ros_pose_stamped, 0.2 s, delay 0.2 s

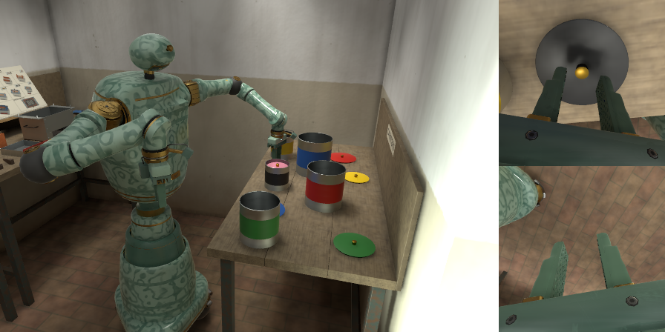R 383 -375 1066, 1 0 -100, 77 -64 0, 33. L 391 524 866, 1 1 -100, -17 -98 -1, 33. Base. Camera 963 -1049 1537, -38 83 -39, 91 42 1
right_pose: {position: {x: 0.3834, y: -0.3754, z: 1.0663}, orientation: {x: 0.905, y: 0.426, z: 0.004, w: 0.000}}
right_gripper: {position: 0.0326}
left_pose: {position: {x: 0.3908, y: 0.5244, z: 0.8663}, orientation: {x: -0.996, y: 0.087, z: -0.003, w: 0.004}}
left_gripper: {position: 0.0331}
base: {forward: 0.0000, left: 0.0000, turn_left: 0.000}

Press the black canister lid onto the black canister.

right_pose: {position: {x: 0.3837, y: -0.3753, z: 1.0662}, orientation: {x: 0.905, y: 0.426, z: 0.003, w: 0.000}}
left_pose: {position: {x: 0.3907, y: 0.5238, z: 0.8408}, orientation: {x: -0.996, y: 0.088, z: -0.002, w: 0.004}}
base: {forward: 0.0000, left: -0.0001, turn_left: 0.000}
